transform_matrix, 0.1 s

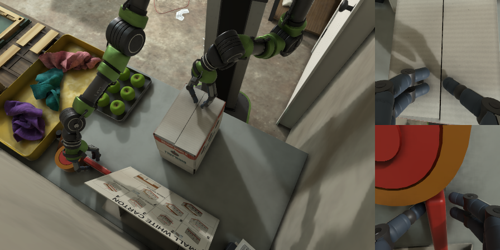R 675 -428 29, 6 20 -98, -96 26 0, 31, tips 0 -24 146, 12 24 146, -12 24 146. L 408 -41 249, 45 1 -89, -27 -95 -15, 17, tips 0 16 144, 12 -19 146, -12 -18 145. Base. Camera 890 47 1062, -42 -12 -90, -26 97 -1
right matrix: -0.258 -0.964 0.057 0.675 -0.943 0.264 0.202 -0.428 -0.210 -0.001 -0.978 0.029; gripper: 0.031; thumb: 0.000 -0.024 0.146; index: 0.012 0.024 0.146; middle: -0.012 0.024 0.146
left matrix: 0.851 -0.274 0.448 0.408 -0.311 -0.951 0.009 -0.041 0.423 -0.147 -0.894 0.249; gripper: 0.017; thumb: 0.000 0.016 0.144; index: 0.012 -0.019 0.146; middle: -0.012 -0.018 0.145
base: 0.000 0.000 0.000

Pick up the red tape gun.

right matrix: -0.258 -0.964 0.056 0.676 -0.943 0.264 0.202 -0.428 -0.210 -0.001 -0.978 0.028; gripper: 0.022; thumb: 0.000 -0.019 0.146; index: 0.012 0.019 0.146; middle: -0.012 0.020 0.146
left matrix: 0.853 -0.275 0.444 0.408 -0.311 -0.950 0.009 -0.040 0.419 -0.146 -0.896 0.244; gripper: 0.023; thumb: 0.000 0.020 0.145; middle: -0.012 -0.019 0.146
